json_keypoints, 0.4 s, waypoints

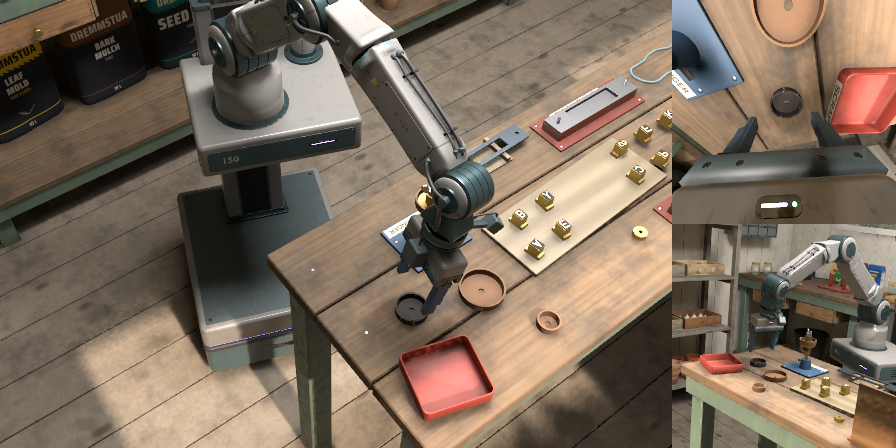R 642 169 887, 3 -23 -97, 99 14 -1, 77. Camera 1253 -134 1890, -60 16 -78, 26 97 0
{"arm": {"points": [638.5, 196.8, 1003.6, 593.8, 162.6, 887.0, 689.6, 176.2, 886.5]}}

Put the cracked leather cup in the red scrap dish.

{"arm": {"points": [640.6, 195.3, 954.8, 598.8, 156.7, 838.5, 693.7, 175.8, 838.4]}}
